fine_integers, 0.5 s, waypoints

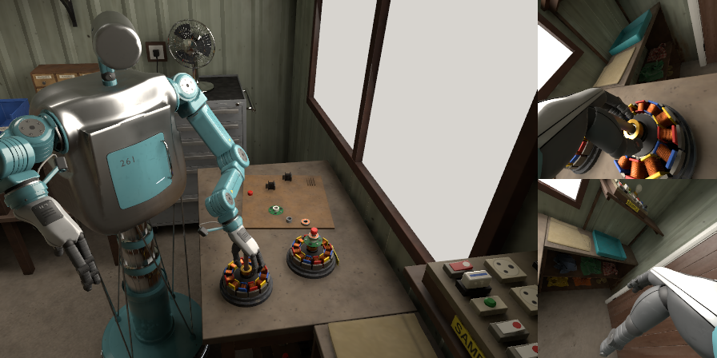R 451 -375 437, 0 0 -100, 100 0 0, 96, tips 15 -12 123, 21 106 124, 4 106 125. L 468 82 83, -1 -1 -100, -99 -12 1, 38, tips 14 -21 124, 24 -74 125, 6 -73 125. Base. Camera 1038 -567 960, -51 67 -54, 79 62 2
45079,-37451,43733,22205,22216,8,9600,1502,-1200,12308,2122,10562,12426,404,10632,12533,46841,8184,8327,23404,-20820,-4,3778,1438,-2069,12391,2394,-7371,12498,615,-7323,12539,0,0,0

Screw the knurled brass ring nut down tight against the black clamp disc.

45099,-37455,43726,22203,22222,18,9600,1500,-1198,12308,2123,10560,12426,403,10630,12534,46845,8003,8266,30894,-5753,0,3761,1529,-2034,12494,2399,-7377,12496,612,-7297,12470,-8,9,2
